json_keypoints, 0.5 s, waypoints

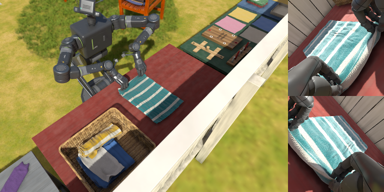R 494 -99 820, 5 0 -100, 94 34 5, 0, tips 17 41 124, 22 56 126, 5 54 126, -13 47 121, -28 49 110. L 485 82 820, 5 0 -100, -94 34 -5, 0, tips 15 -41 125, 20 -56 127, 4 -56 125, -12 -49 122, -27 -50 109. Base. Camera 1262 -702 1951, -41 45 -79, 72 69 2
{"right": {"points": [488.1, -98.6, 940.2, 484.9, -101.9, 819.9, 503.7, -95.1, 820.8], "thumb": [17.4, 41.1, 123.8], "index": [21.7, 56.1, 126.4], "middle": [4.9, 53.7, 125.9], "ring": [-12.6, 46.8, 121.4], "little": [-27.6, 48.8, 109.7]}, "left": {"points": [479.1, 82.0, 939.6, 476.0, 85.7, 819.3, 494.8, 78.8, 820.2], "thumb": [14.9, -41.4, 124.8], "index": [19.9, -56.4, 126.9], "middle": [4.3, -56.0, 124.8], "ring": [-12.1, -48.7, 122.0], "little": [-27.3, -49.8, 109.2]}, "base": [0.0, 0.0, 0.000]}

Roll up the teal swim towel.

{"right": {"points": [496.2, -98.0, 942.3, 488.2, -101.9, 822.2, 507.0, -95.1, 822.4], "thumb": [19.8, 73.9, 106.3], "index": [19.4, 32.8, 115.7], "middle": [4.8, 42.6, 120.4], "ring": [-12.6, 46.7, 121.4], "little": [-27.5, 49.3, 109.7]}, "left": {"points": [487.5, 82.5, 942.6, 479.1, 86.4, 822.6, 497.9, 79.5, 822.7], "thumb": [20.5, -78.3, 104.6], "index": [19.5, -31.8, 116.0], "middle": [4.8, -46.2, 120.4], "little": [-27.2, -49.8, 109.2]}}
